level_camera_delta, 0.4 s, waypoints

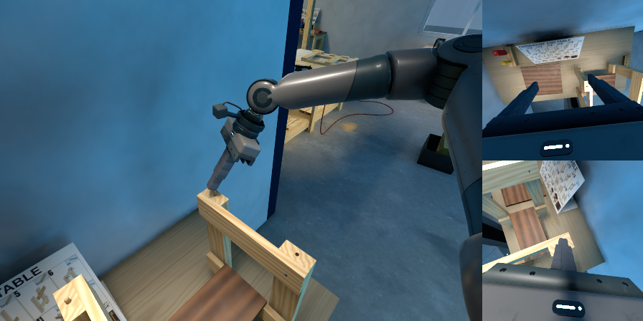R -72 422 445, -48 86 -15, -30 0 95, 0. L -507 199 185, 0 100 0, 66 0 75, 128. Base. Head -18 37. Camera 923, 0 61 79, 100 0 0

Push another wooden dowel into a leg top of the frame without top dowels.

R500509500500499500501 L500500500500500500500 B500500500 E501500
